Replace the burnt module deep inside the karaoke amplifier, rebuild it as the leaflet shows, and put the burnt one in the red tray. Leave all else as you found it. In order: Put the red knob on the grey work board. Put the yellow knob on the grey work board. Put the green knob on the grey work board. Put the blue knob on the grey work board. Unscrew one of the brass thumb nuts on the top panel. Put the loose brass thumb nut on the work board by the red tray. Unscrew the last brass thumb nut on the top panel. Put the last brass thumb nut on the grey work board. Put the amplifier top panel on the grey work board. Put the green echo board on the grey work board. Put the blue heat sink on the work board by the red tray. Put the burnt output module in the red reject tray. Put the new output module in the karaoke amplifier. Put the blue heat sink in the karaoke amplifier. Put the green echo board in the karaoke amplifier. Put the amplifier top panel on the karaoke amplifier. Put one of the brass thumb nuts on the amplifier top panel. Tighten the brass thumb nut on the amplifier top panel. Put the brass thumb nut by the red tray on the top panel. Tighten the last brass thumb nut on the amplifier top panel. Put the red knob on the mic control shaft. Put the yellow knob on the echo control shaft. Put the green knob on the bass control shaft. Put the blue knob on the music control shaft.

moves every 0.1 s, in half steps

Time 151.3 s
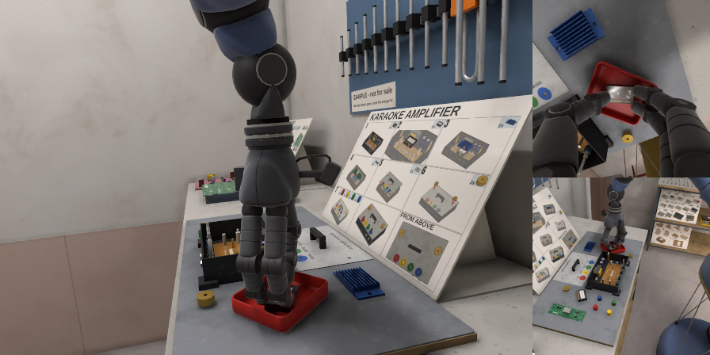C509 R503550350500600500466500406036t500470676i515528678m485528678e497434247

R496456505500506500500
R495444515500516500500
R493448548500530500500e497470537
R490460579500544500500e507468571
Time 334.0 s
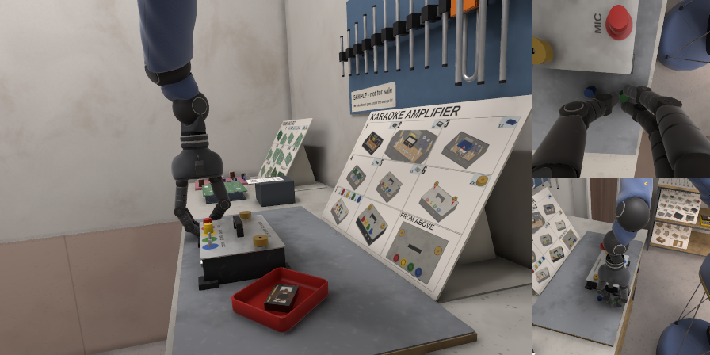C509 R463553428500600500402500479002t500487677i515512679m485510679e485413333

R498488499t500517493i500489495m500488495
R498474499
R499456491i500488495e488478477
R502444480m500493497e487470462
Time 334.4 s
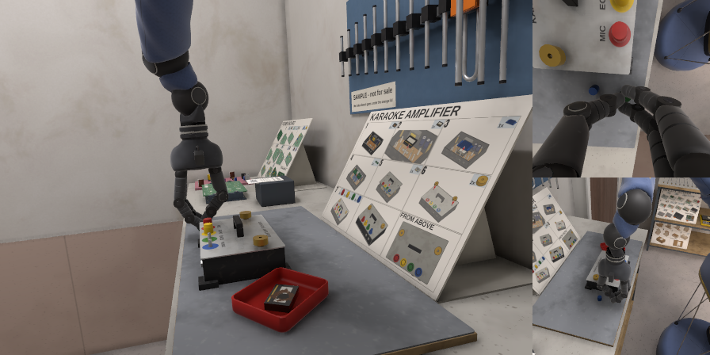C509 R464548427500600500402500480000t500495675i515509677m485505677e483410330

R509440457i500491496e491468441
R517444434t500509496e498470422
R522456417e502478408
R523468407e504486403
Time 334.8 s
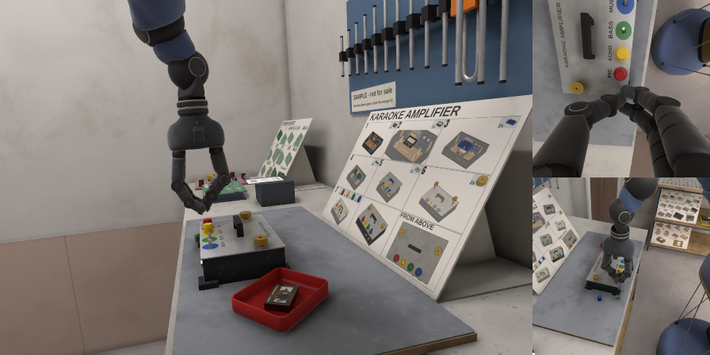C509 R468536413500600501402501479000t500497674i515507677m485504676e482403313

R523480407t500508496m500493497e505492403
R522488410i500492497e506498409
R520496423e505502424
R515500438
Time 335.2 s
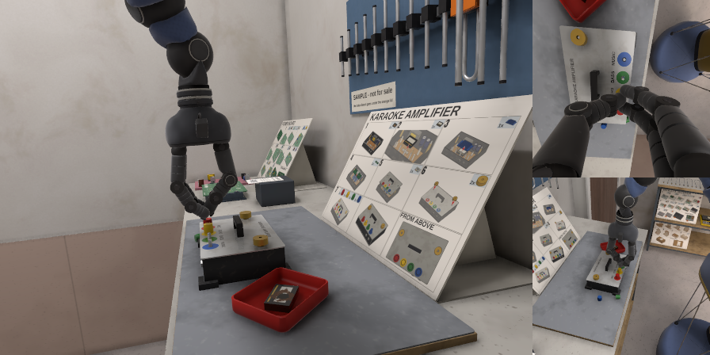C509 R473534394500600501402500479000t500497674i515507677m485505677e483402292

R509508459
R503512478t500503499i500497499m500497499
R501510492t500497501i500501501m500502501
R498506499
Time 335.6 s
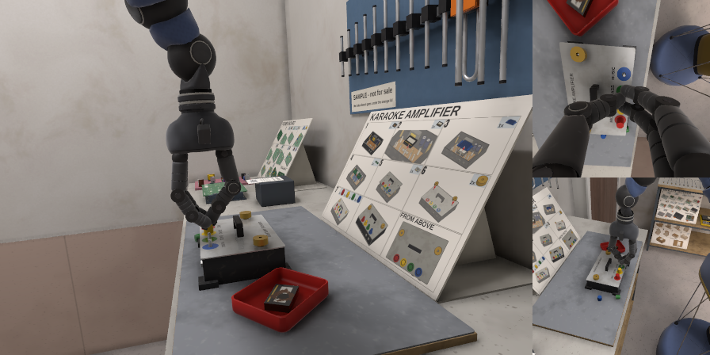C509 R475536387500600500402500479000t500495675i515508678m485505677e484404287

R497504501
R497502501t500498500
hold
Rm500502500
Ri500499499
hold
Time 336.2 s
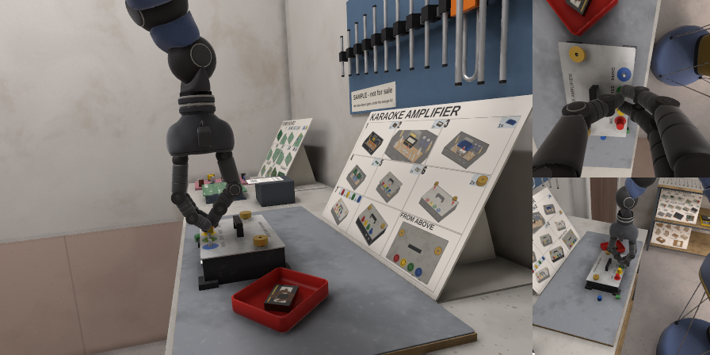C509 R475537387500600500402500479000t500493675i515508677m485507677e485404287

hold
R497488501
R496476507500502500500t500495501i500503501m500504501
R489468522t500488502i500510501m500511501
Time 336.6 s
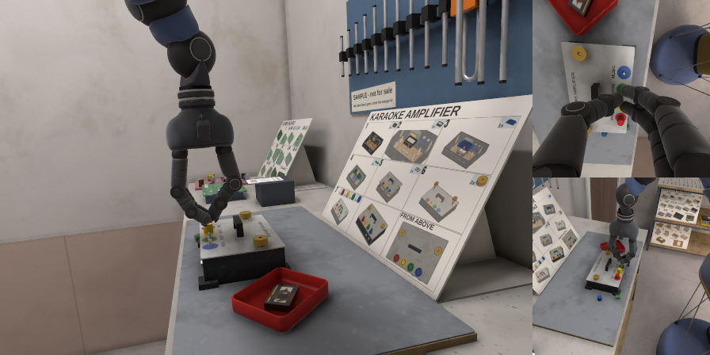C509 R474535388500600500402500480000t500492675i515508677m485508677e484403287

R482466538500502500500t500483502i500514501m500515501e485482529
R475476559500504500500i500512500e485484554
R471488579500506500500t500493500i500507500
R466502588500506500500
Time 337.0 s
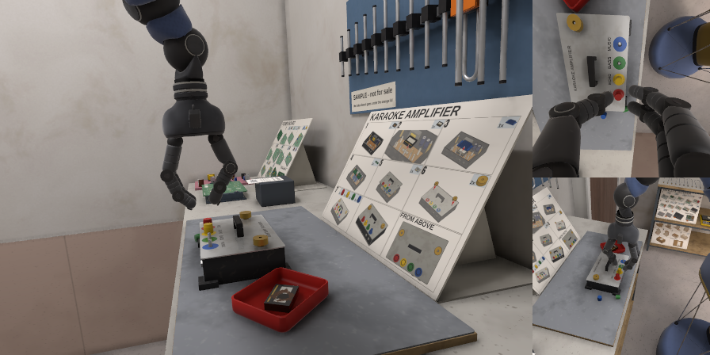C509 R469530403500600500401500484024t500476677i515522678m485522678e481400299

R465514590500506500500t500500499e500512592
R468530580500506500500t500501500e503518589
R473544567503506499500e511528579
R482552545503506499500e517534558
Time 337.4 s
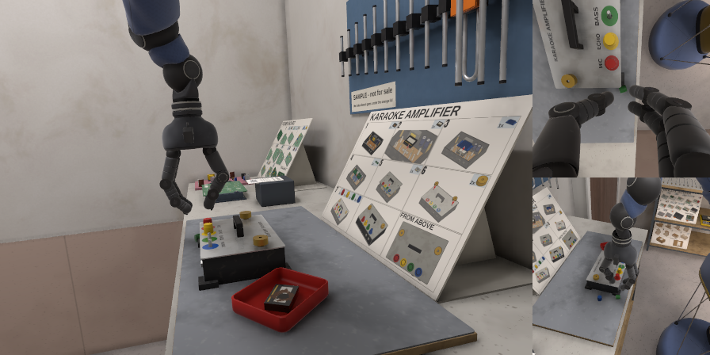C509 R463538419500600499401500488024t500476677i515522678m485523678e481403319

R490550524e520534538
R494540511502502501500e519528521
R495528503
R496514499
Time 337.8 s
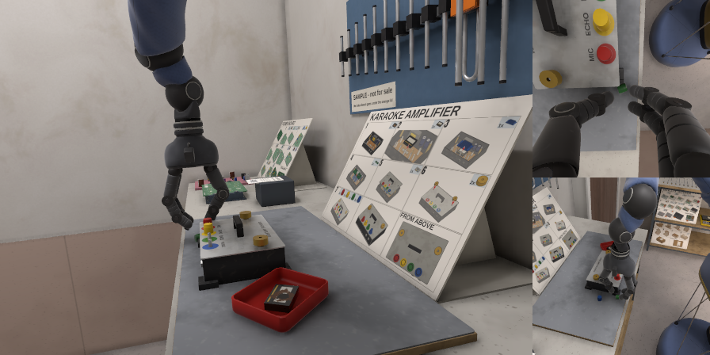C509 R462546421500600500401500490024t500476677i515522678m485523678e483409326

R497506501
R497502501
hold
hold
hold
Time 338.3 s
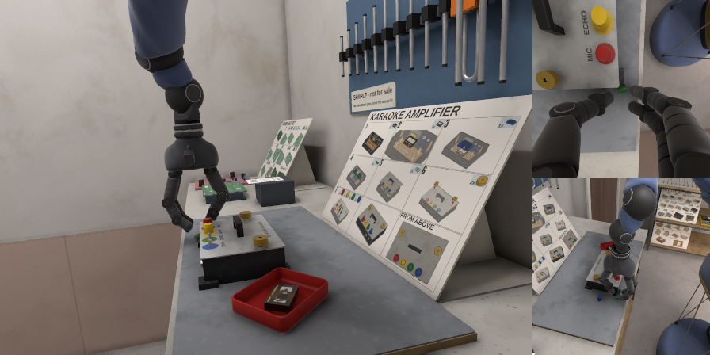C509 R462547421500600500401500490024t500476677i515522678m485523678e484409326

hold
R497504501
R496512501
R496518501
R496520501
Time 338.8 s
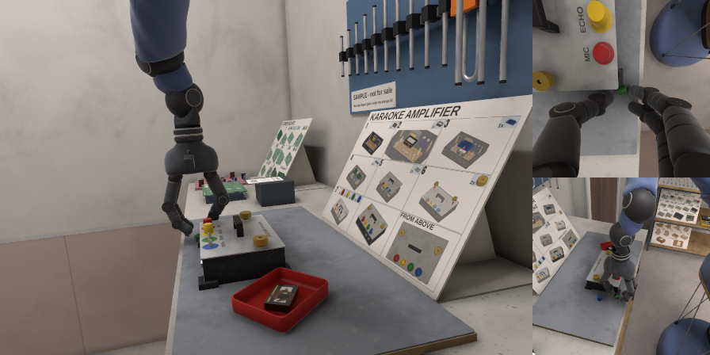C509 R462550421500600500401500490024t500476677i515522678m485523678e485411327

R497516501
R497512501t500501500m500498500
R497506501i500499500m500499500
R497502501
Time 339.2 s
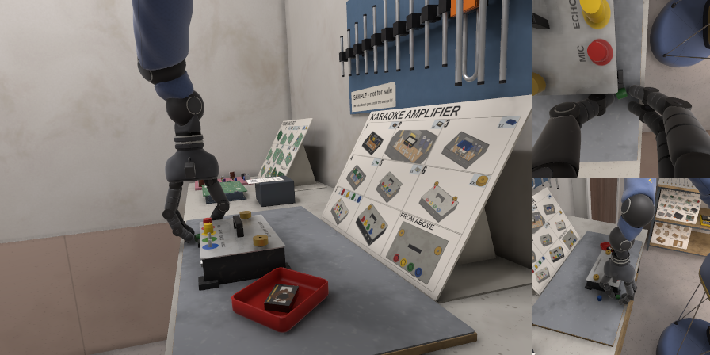C509 R462553421500600500401500490023t500477677i515522678m485522678e486413328

hold
Rt500505500i500495500m500494500
hold
Rt500505500i500495500m500494500
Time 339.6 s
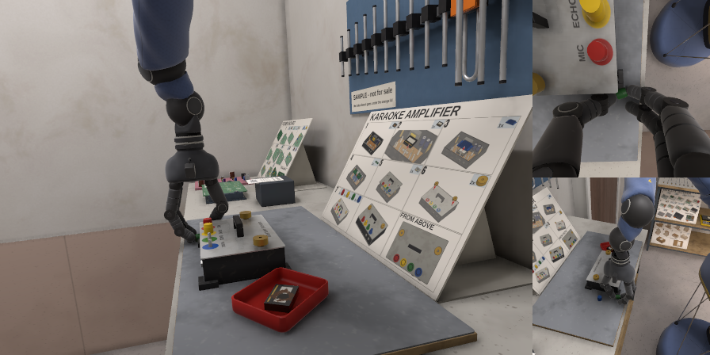C509 R462553421500600500401500490014t500481677i515518678m485517679e486413328

Rt500505500i500495500m500494500
Rt500505500i500495500m500494500
Rt500499500i500500499m500494500
Ri500500499m500494499
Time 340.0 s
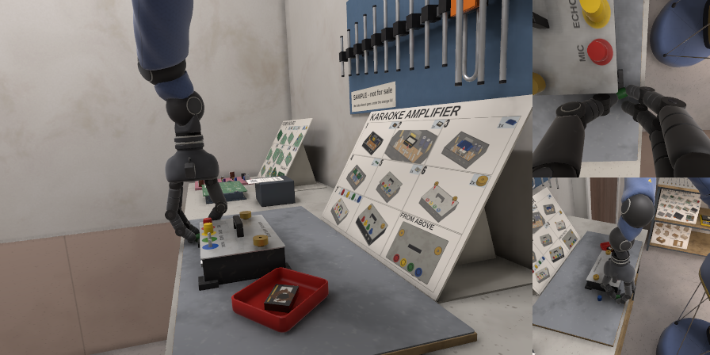C509 R462553421500600500401500490009t500483677i515517678m485511679e486413328

Rt500504499i500496499m500498499
Rt500509497i500494499m500498498
Rt500511496i500492498m500497498
Ri500491497
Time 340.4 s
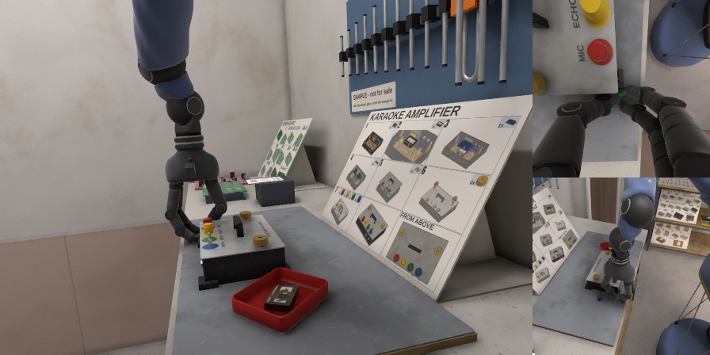C509 R462553421500600500401500490004t500486676i515517679m485507676e486413328

Rt500507497
Rt500506498i500490496
hold
hold
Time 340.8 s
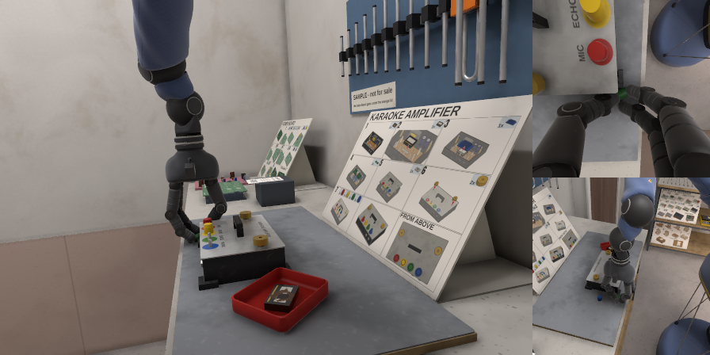C509 R462553421500600500401500490003t500486676i515517679m485506676e486413328

R497496503
R498494508
R497494516
R495496523e494500519
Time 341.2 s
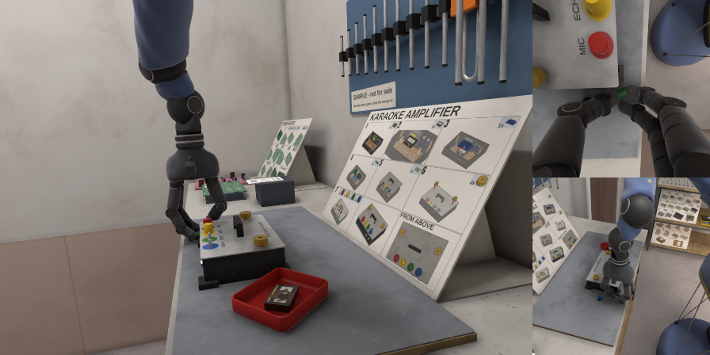C509 R462553424500600500401500490003t500486676i515517679m485506676e486413330

R495498528
R495498530
R495498528
R497500522
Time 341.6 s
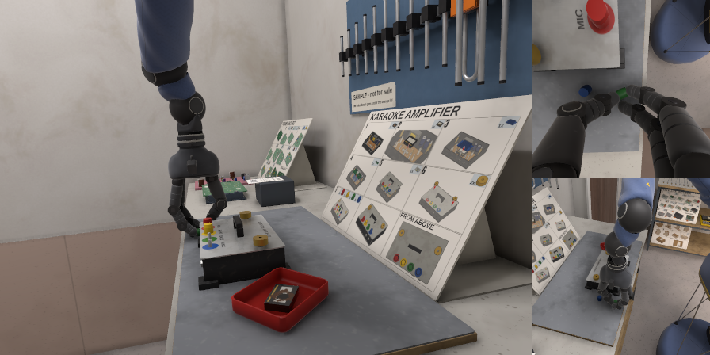C509 R461553430500600500401500490003t500486676i515517679m485506676e484414335

R498500514
R496502507
hold
R497500501
hold
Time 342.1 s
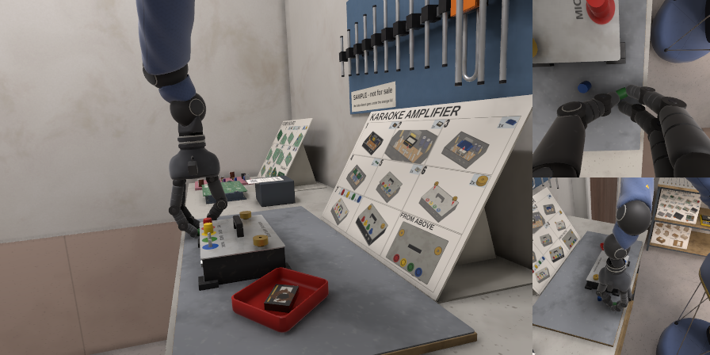C509 R461553431500600500401500490003t500486676i515517679m485506676e484414337

hold
Rt500505499i500492498
Rt500502499i500497499
Rt500499500i500501500m500501500
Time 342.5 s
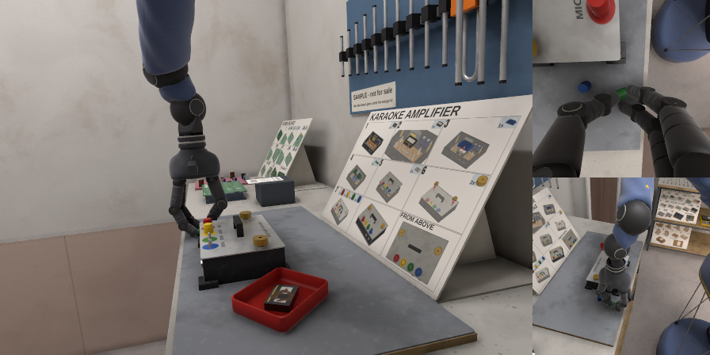C509 R461553431500600500401500490004t500485677i515518679m485506676e484414337

Rt500498500i500502500m500503500
Rt500497500i500503500m500504500
Rt500496499i500504499m500505500
Rt500490499i500508499m500514501
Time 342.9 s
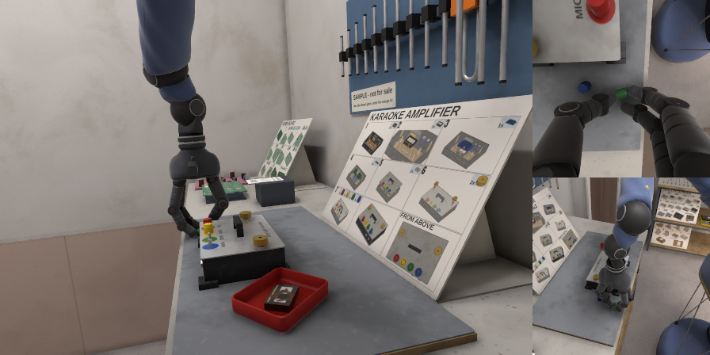C509 R461553431500600500401500490012t500481676i515521678m485511676e484414337

Rt500492500i500505500m500514502
Ri500502500
Rm500505501
hold
Rm500502500
hold
